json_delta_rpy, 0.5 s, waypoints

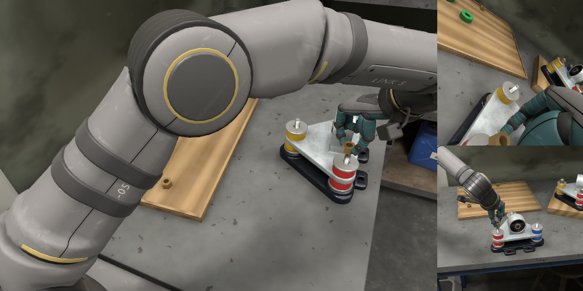R 480 -249 121, 0 0 -100, 61 79 0, 7, tips 13 26 104, 14 52 105, 5 37 53. Base. Camera 12 -246 516, 66 34 -67, 41 -91 -6

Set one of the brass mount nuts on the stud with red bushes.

{"arm": {"position": {"x": 0.0, "y": -1.8, "z": -6.1}, "rotation": {"roll": -0.1, "pitch": -0.1, "yaw": -0.1}, "grip": 0.00, "thumb": {"thumb_x": 0.9, "thumb_y": 9.3, "thumb_z": -2.5}, "index": {"index_x": 1.1, "index_y": -8.9, "index_z": -2.6}, "middle": {"middle_x": -0.1, "middle_y": 0.0, "middle_z": 0.6}}, "base": {"forward": -0.1, "left": -0.1, "turn_left": 0.0}}
